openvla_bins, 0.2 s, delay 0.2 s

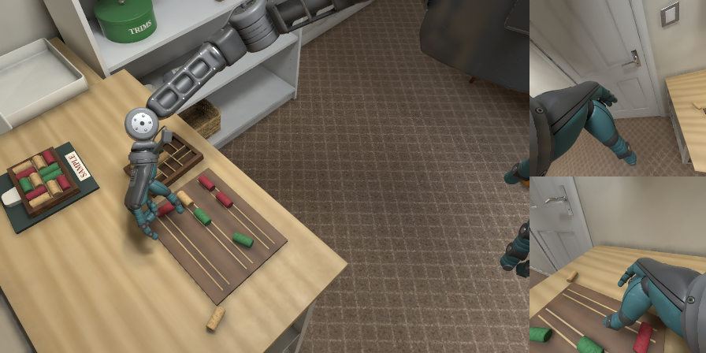R -223 102 842, 51 75 42, -58 66 -48, 44, tips 15 6 125, 15 87 125, 7 43 74, -10 40 66. L 277 44 411, -11 56 82, 35 -75 56, 96, tips 15 12 123, 21 -106 124, 4 -106 125, -13 -107 122. Base. Camera 817, -1 -58 -82

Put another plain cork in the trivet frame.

145 157 109 128 126 122 119 128 128 128 128 128 128 128 128 128 128 128 128 128 128 128 128 128 128 255 128 128 128 128 128 128 128 128 128 128 128 128 128 128 128
